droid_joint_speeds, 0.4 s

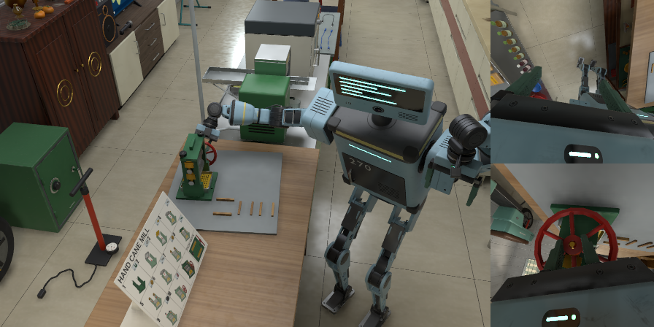R joints -6 55 61 69 99 -78 -95, 312 -750 113, 73 20 -65, -53 77 -35, 33. L joints 20 130 41 103 -42 106 -142, 348 334 493, 0 0 -100, 0 -100 0, 110. Torso joints 419. Base. Camera 1456 560 1390, -58 -53 -62, -65 76 -3

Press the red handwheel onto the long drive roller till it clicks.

[0.00, 0.00, 0.00, 0.01, 0.00, 0.00, 0.00, 0.55, 0.00, 0.00, 0.00, 0.00, 0.00, 0.00, 0.00, 0.00, 0.000, 0.000, 0.000, -0.002]
